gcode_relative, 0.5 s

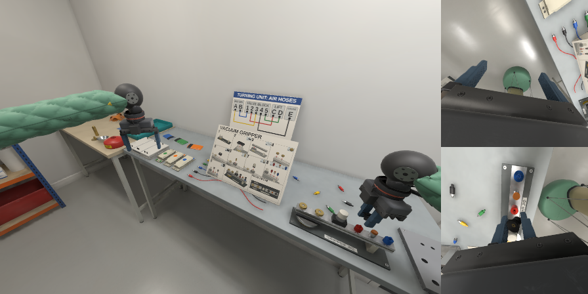R 367 -534 132, 0 0 -100, -93 37 0, 26. L 743 217 259, 0 0 -100, 0 -100 0, 110. Base. Camera 148 -17 572, 86 -14 -50, -16 -99 0

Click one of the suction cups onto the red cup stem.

T1 G91 G1 X0.7 Y0.4 Z-18.3 A0.0 B0.0 C0.0 S14.5
